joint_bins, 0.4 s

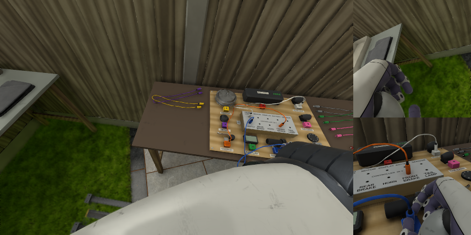R joints -50 5 56 100 103 -29 -21, 163 -588 842, 67 16 -72, 41 -89 19, 1, tips 22 35 107, 19 57 108, 7 45 62, -10 43 56, -22 42 51. L joints -19 63 51 125 73 -92 12, 390 470 1136, 0 0 -100, -100 1 0, 10, tips 17 -29 107, 18 -65 108, 6 -43 74, -10 -40 66, -21 -40 59. Torso joints 774. Base. Head -22 55. Camera 117 -25 1474, 53 -22 -82, -38 -93 0

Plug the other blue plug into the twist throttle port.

128 121 120 134 112 153 146 0 128 128 128 128 128 128 128 128 128 128 128 128 128 128 128 128 129 127 129 128 128 130 27 128 128 128 128 128 128 128 128 128 128 128 128 128 128 128 128 128 128 128 128 128
